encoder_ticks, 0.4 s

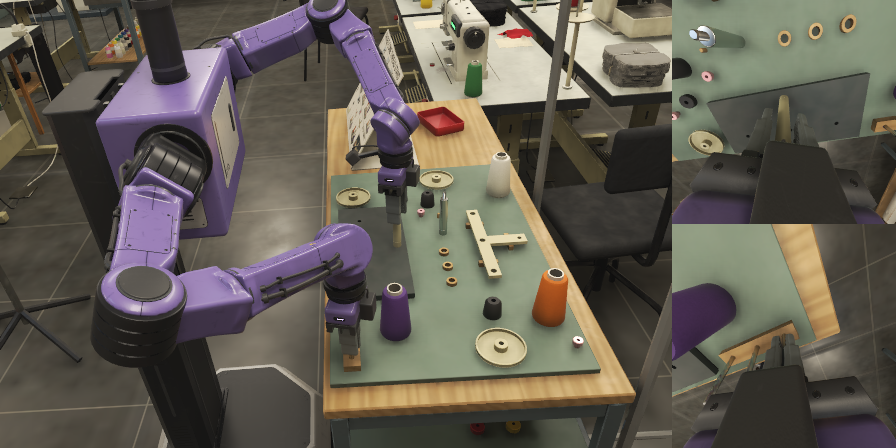R joints 139 87 19 136 50 87 -139, 333 -309 859, 0 0 -100, -28 -96 0, 7. L joints 109 15 62 98 85 77 -150, 452 3 916, 0 0 -100, -39 -92 0, 33. Torso joints 757. Base. Camera 343 -995 1589, -2 82 -57, 100 -3 -8
3630,3036,2259,3599,2615,3033,472,7,3293,2214,2752,3164,3016,2928,346,33,757,0,0,2048

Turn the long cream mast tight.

3630,3037,2259,3600,2614,3033,472,0,3324,2222,2768,3170,3035,2959,323,33,757,0,0,2048
